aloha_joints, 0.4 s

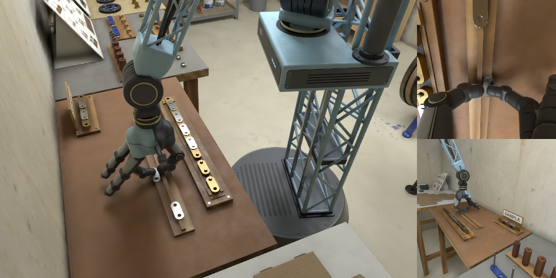R joints -55 43 -20 117 33 25 -8, 511 359 19, 1 0 -100, 95 31 1, 3, tips 0 -17 158, 30 125 157, 0 10 160, -30 125 157. Torso joints 536. Camera 404 949 672, -4 -74 -67, -100 6 -1
[-0.964, 0.746, -0.355, 2.041, 0.579, 0.439, -0.146, 0.02, 0.000, -0.017, 0.158, 0.030, 0.125, 0.157, 0.000, 0.010, 0.160, -0.030, 0.125, 0.157, 0.536]

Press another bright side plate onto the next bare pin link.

[-0.969, 0.740, -0.359, 2.043, 0.576, 0.442, -0.142, 0.00, 0.000, -0.011, 0.158, 0.030, 0.124, 0.157, 0.000, 0.007, 0.160, -0.030, 0.124, 0.157, 0.536]
